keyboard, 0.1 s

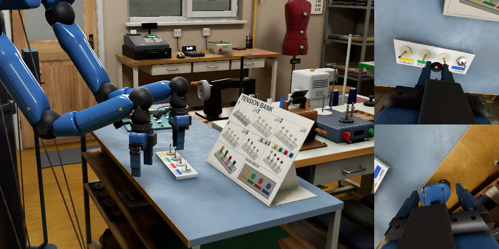R -138 550 1342, 0 100 0, -28 0 -96, 94. L -27 565 1596, 0 100 0, 35 0 -94, 29. Base. Camera 652, 0 29 96, 100 -1 0

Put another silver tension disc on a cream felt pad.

L> d2 f4 s6 x6
